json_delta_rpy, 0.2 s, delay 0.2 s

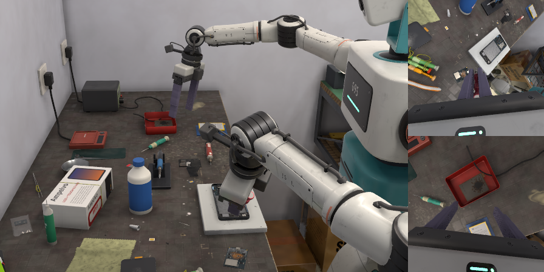R 567 -543 68, 19 0 -98, -43 -90 -9, 100. L 395 144 127, 7 -54 -84, -39 -79 47, 11. Base. Camera 432 973 646, 3 -91 -41, -100 -4 1

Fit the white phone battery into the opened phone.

{"right": {"position": {"x": -28.0, "y": 4.4, "z": -0.6}, "rotation": {"roll": 1.3, "pitch": 3.4, "yaw": -18.8}}, "left": {"grip": 0.00}}
